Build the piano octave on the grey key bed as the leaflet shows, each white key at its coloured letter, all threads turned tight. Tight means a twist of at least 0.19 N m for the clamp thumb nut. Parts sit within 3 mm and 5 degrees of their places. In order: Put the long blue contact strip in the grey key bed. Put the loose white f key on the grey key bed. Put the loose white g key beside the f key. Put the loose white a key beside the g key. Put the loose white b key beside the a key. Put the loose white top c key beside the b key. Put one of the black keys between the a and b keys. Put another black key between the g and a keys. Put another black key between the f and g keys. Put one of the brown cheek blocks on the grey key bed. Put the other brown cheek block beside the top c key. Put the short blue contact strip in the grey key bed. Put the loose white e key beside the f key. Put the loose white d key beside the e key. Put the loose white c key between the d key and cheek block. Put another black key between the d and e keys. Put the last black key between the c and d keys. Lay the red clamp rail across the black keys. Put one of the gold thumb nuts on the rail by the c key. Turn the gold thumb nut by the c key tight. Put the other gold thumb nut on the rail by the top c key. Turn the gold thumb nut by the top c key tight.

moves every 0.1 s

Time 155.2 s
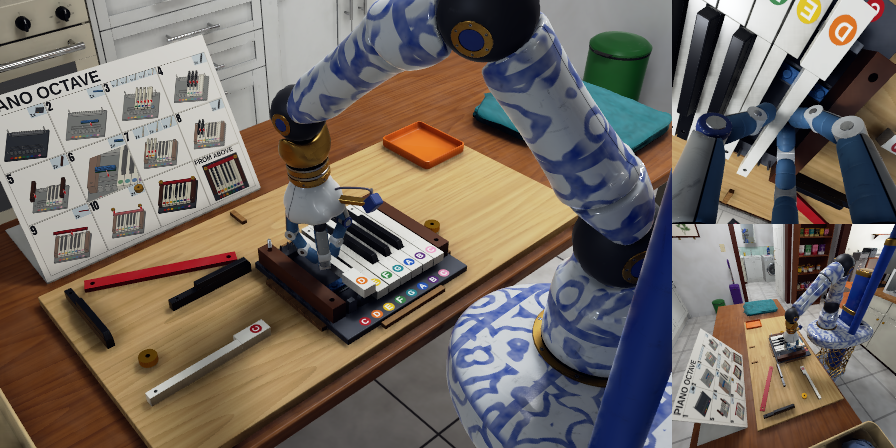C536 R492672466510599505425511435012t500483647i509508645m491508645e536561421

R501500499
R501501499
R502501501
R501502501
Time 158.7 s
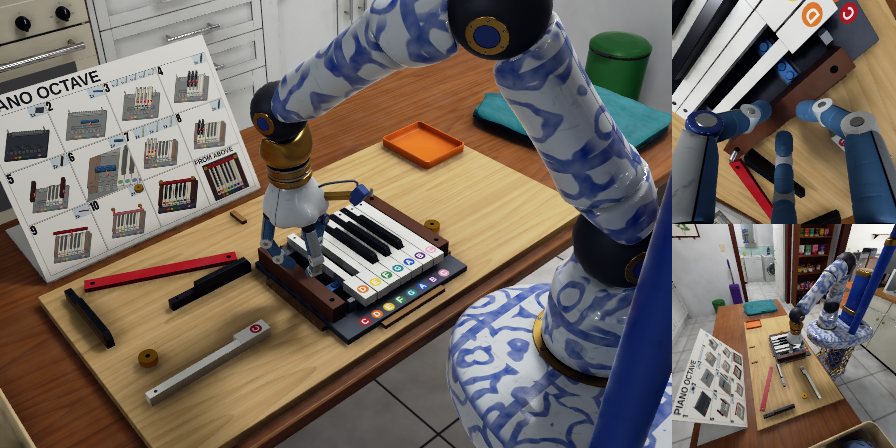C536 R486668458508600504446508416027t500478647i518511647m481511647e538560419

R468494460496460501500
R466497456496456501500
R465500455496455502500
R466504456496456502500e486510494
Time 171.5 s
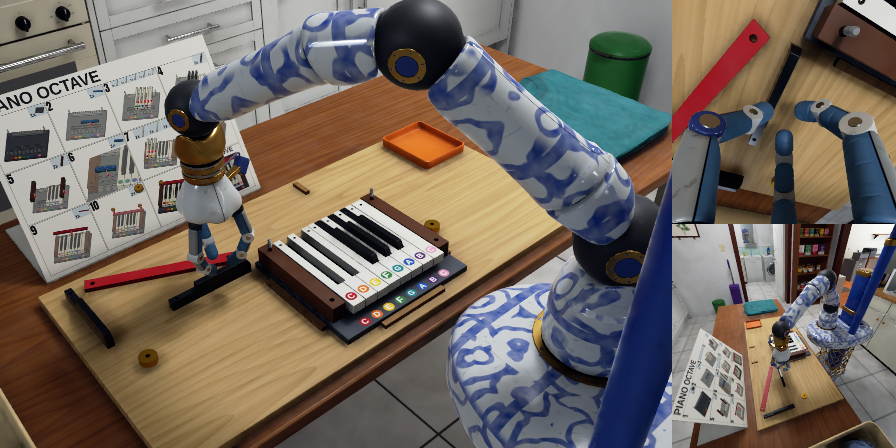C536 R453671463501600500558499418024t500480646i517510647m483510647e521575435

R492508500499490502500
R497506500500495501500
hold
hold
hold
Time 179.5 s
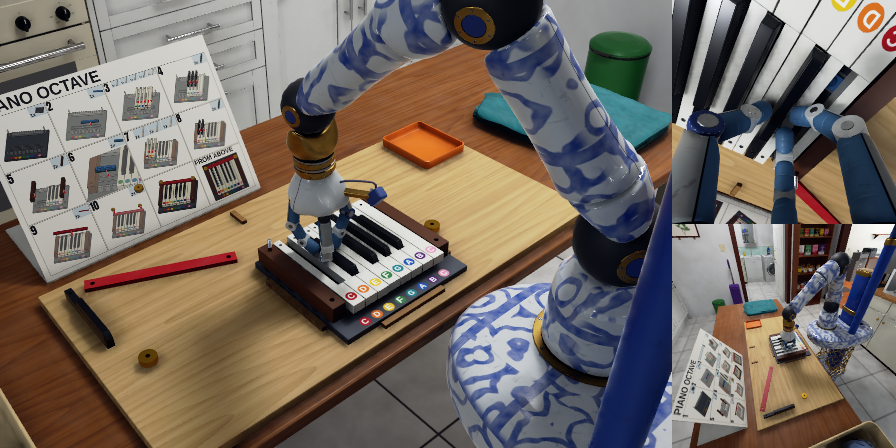C536 R492673471505600506426508433017t500480647i511508646m487508646e537560425

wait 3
R501499500
hold
Ri503501500m498501500
Rt500501500i505501500m498501501
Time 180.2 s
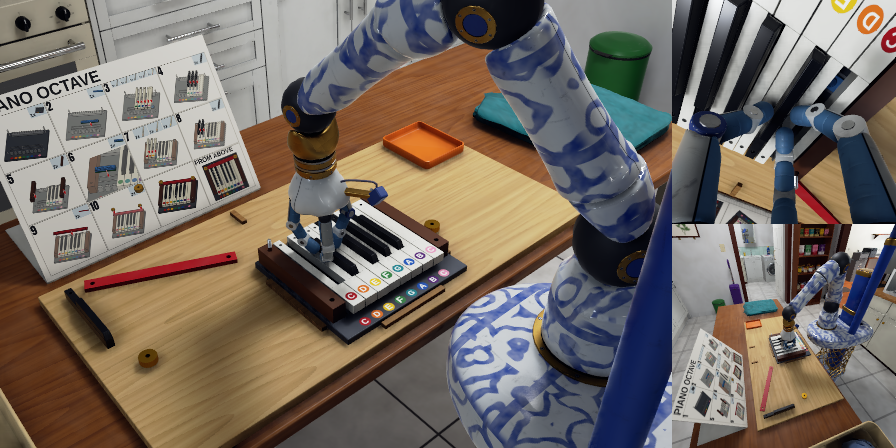C536 R492672471505600506426508433018t500480647i512509646m486509646e538560425

Rm498501501
R500496500m498500501
R500492500
R500487500m499500500
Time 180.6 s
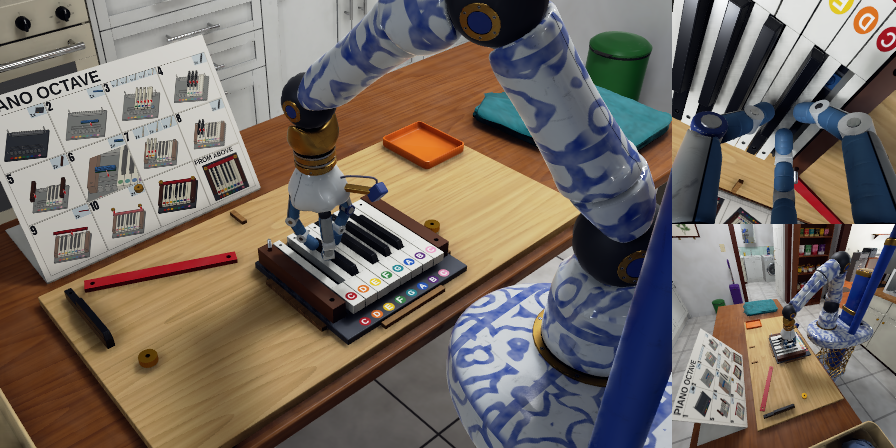C536 R492670471505600506426508433021t500481647i516509646m484509647e539559425

R500483500
R501481500
R501480501
R500482500
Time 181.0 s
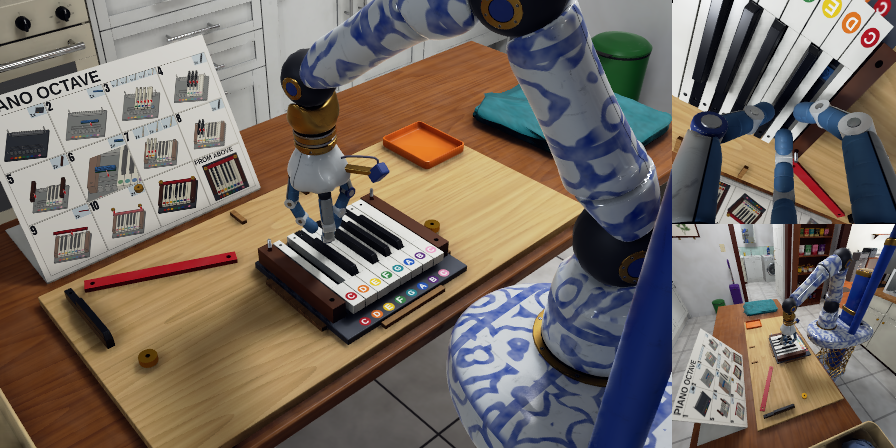C536 R493662472505600506426508433022t500481647i516509646m484509646e543556425

R500486500
R500492500
hold
hold
hold
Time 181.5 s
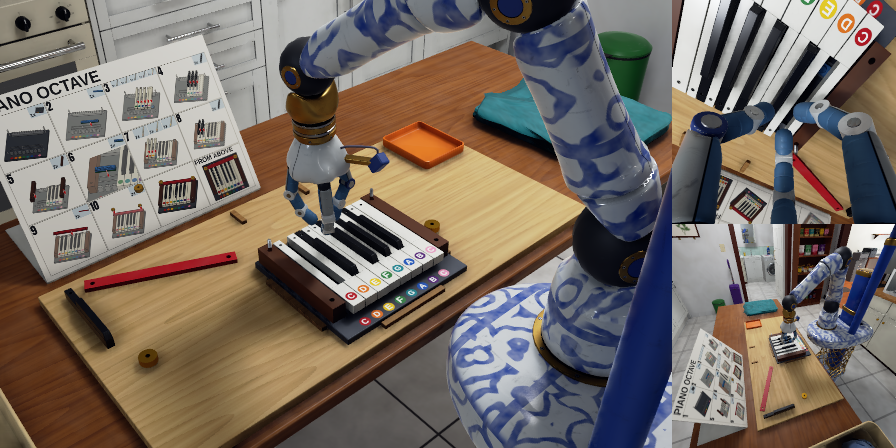C536 R493659471505600506426508433022t500481647i516509646m484509646e545555425

B500501500
B500506500
B500514500
B499522500
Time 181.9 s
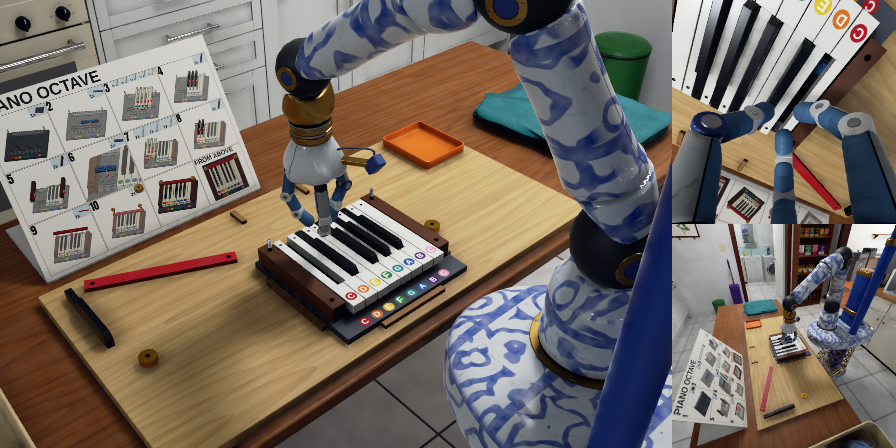C536 R490659470505600506426508433022t500481647i516509646m484509646e543555423

B499529500
B499534500
B499539500
B499543500
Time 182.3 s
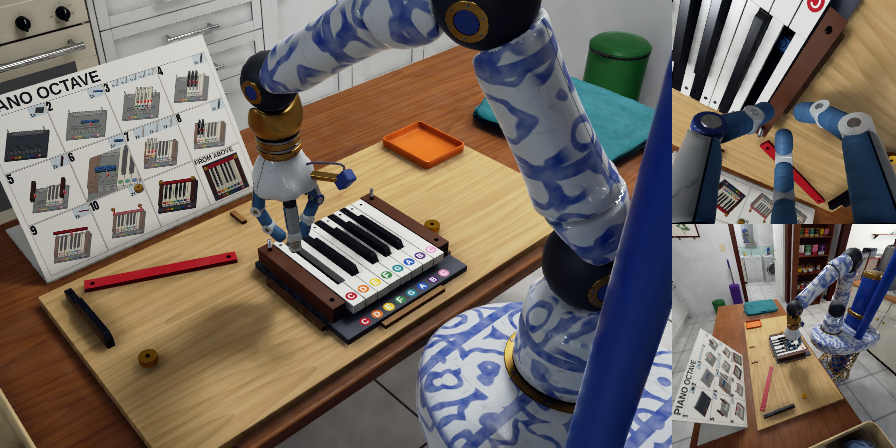C536 R480659460505600506426508433022t500481647i516509646m484509646e532555413

B499546501
B499547501
B499547500
B499545500
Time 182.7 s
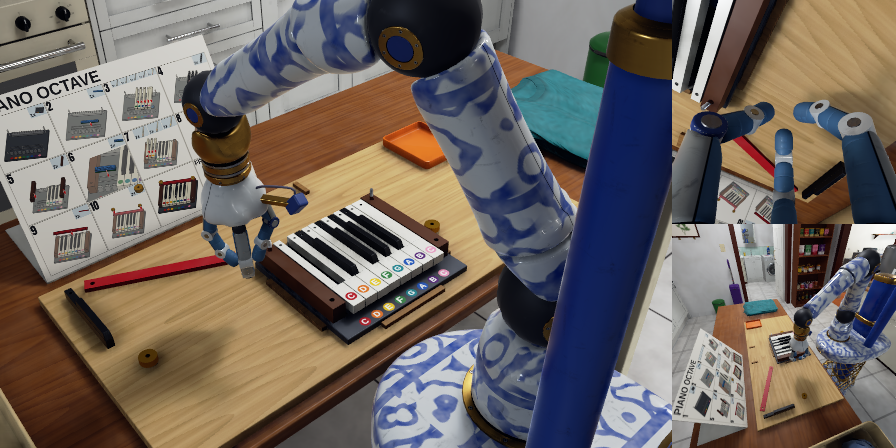C536 R464659446505600506426508433022t500481647i516509646m484509646e517555399

B499543500
B500538500
B500533500
B499527500
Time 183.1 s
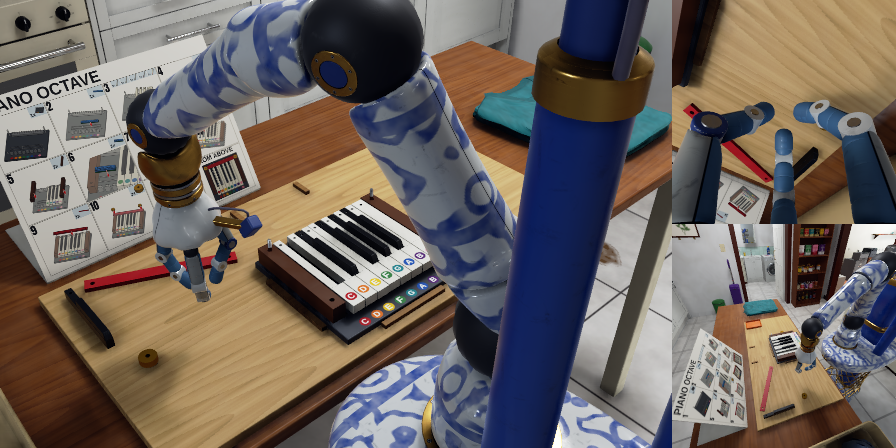C536 R451659435505600506426508433022t500481647i516509646m484509646e504555388

B499519500
B500511500
hold
hold
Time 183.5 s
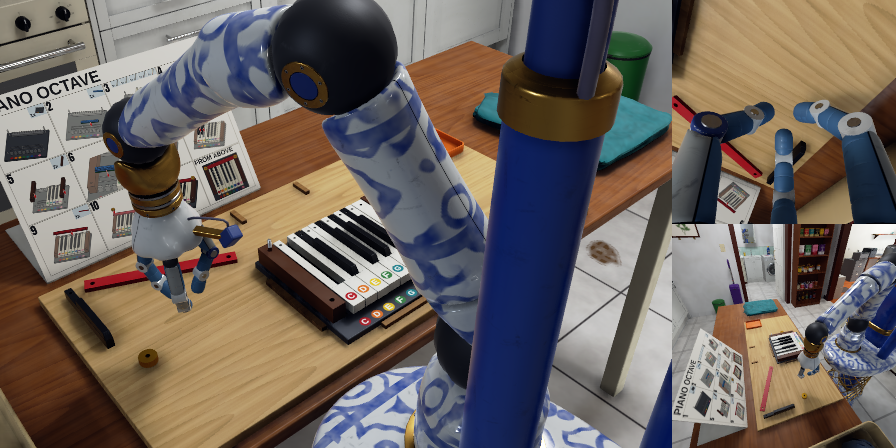C536 R447659431506600506426508433022t500481647i516509646m484509646e500555384

hold
hold
R495498501t500499500i501501500m499501500
R489496503
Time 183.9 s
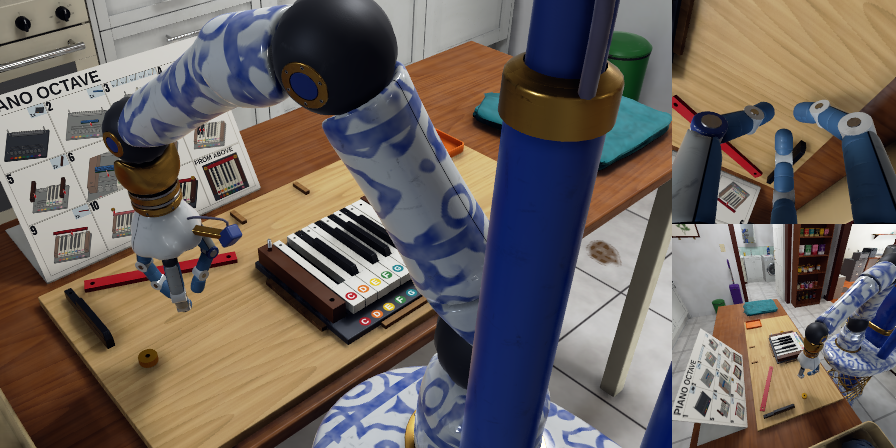C536 R447659431505600506426508433022t500481647i516509646m484509646e500555384

R481497506499500501500
R473499508
R464501511499501502500
R457503512498501502500
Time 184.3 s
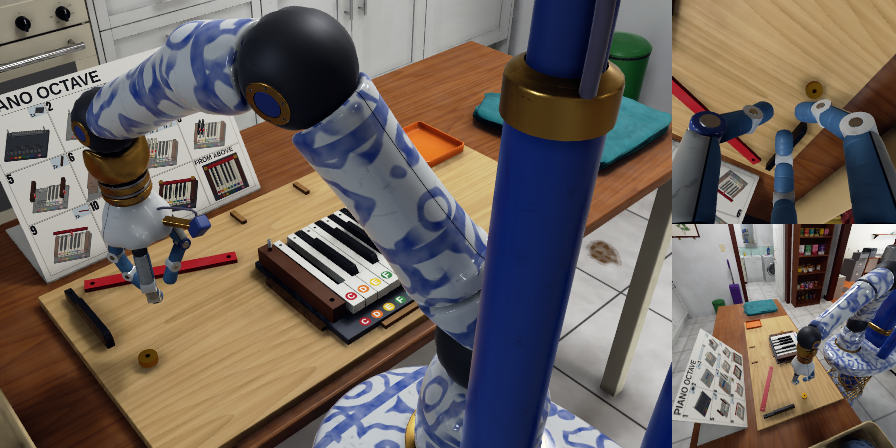C536 R435658435504600504426506433024t500480647i517510646m483510646e491561387

R452506513498501502500
R449510514498500503500
R453515513498500503500
R461520512499501503500e472534514
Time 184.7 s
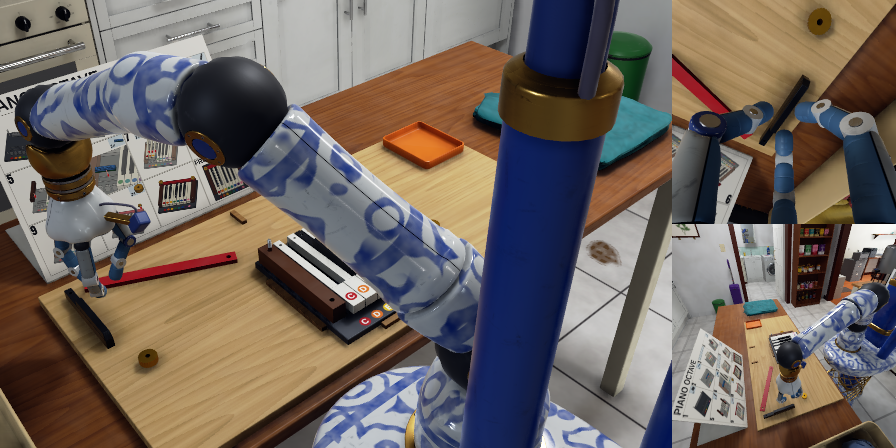C536 R414662441502600501425502433024t500480647i517510646m483510646e476575395

R472523508e479528509
R483523505500500502500e487520507
R492518503e493511504
R497513501e497505501
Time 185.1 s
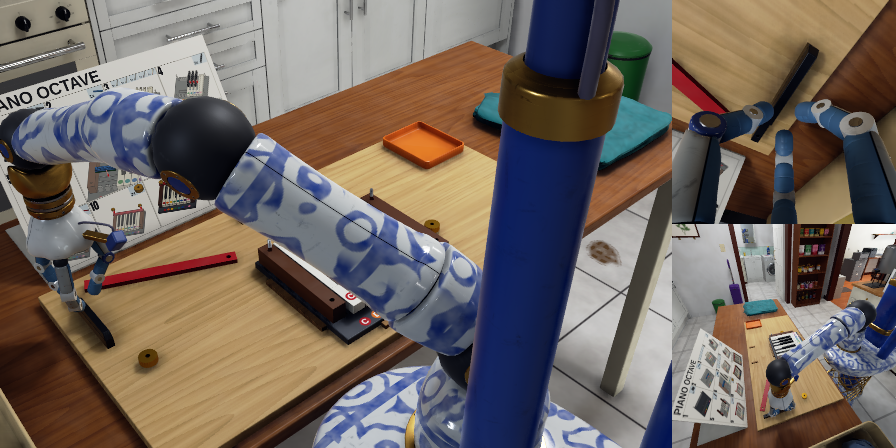C536 R406671444501600500425501434024t500480647i517510646m483510646e469585399

Re499501500
R500501500
R500500500
R500500500
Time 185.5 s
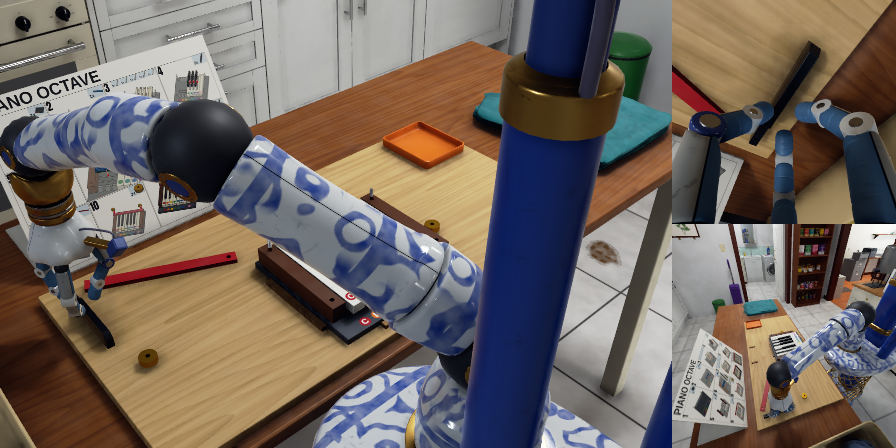C536 R405674444500600500425500434024t500480647i517510646m483510646e468585399

R500501500
R501505500499500500500
R501510500499501500500
R500512500
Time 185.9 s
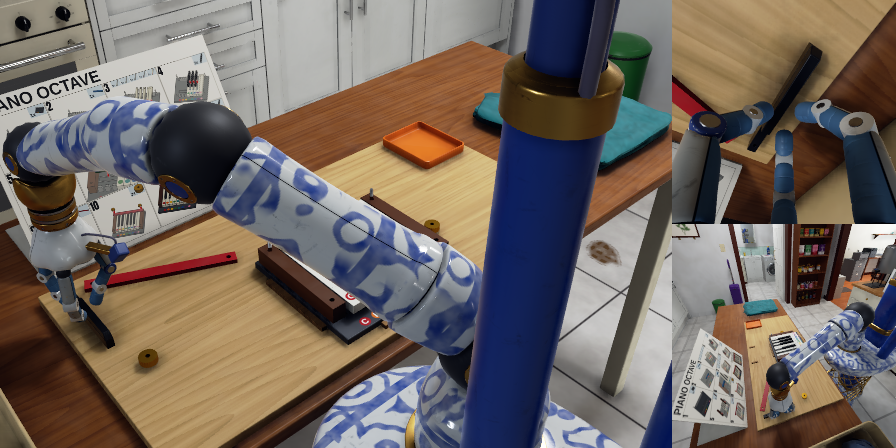C536 R405677444500600499424500435024t500480647i517510646m483510646e468586399

R500510500
R500507500
R500504500
hold
